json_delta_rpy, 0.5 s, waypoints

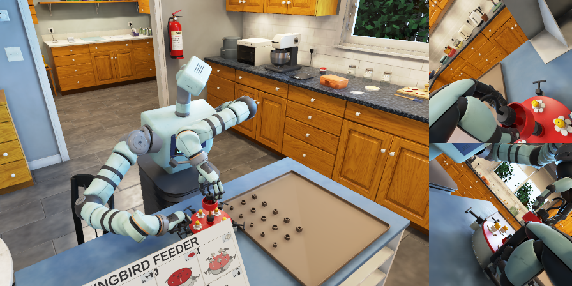R 485 -231 41, -4 42 -91, -8 90 42, 0, tips 18 37 68, 15 40 105, 5 37 63. L 502 -139 153, 0 -1 -100, -94 -35 0, 37, tips 13 -14 104, 20 -64 105, 6 -65 105. Base. Camera 1172 -576 752, -74 50 -45, 57 82 -1

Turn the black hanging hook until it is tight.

{"right": {"position": {"x": 0.2, "y": 0.4, "z": 0.0}, "thumb": {"thumb_x": 0.6, "thumb_y": 0.0, "thumb_z": -0.3}, "index": {"index_x": 0.0, "index_y": -0.3, "index_z": 0.4}, "middle": {"middle_x": 0.0, "middle_y": 0.0, "middle_z": -0.1}}, "left": {"position": {"x": 0.2, "y": 0.4, "z": -0.2}, "grip": 0.25, "thumb": {"thumb_x": 0.1, "thumb_y": -8.3, "thumb_z": 0.0}, "index": {"index_x": 0.0, "index_y": 9.9, "index_z": 0.0}, "middle": {"middle_x": 0.0, "middle_y": 9.9, "middle_z": 0.0}}, "base": {"forward": 0.1, "left": 0.0, "turn_left": 0.0}}
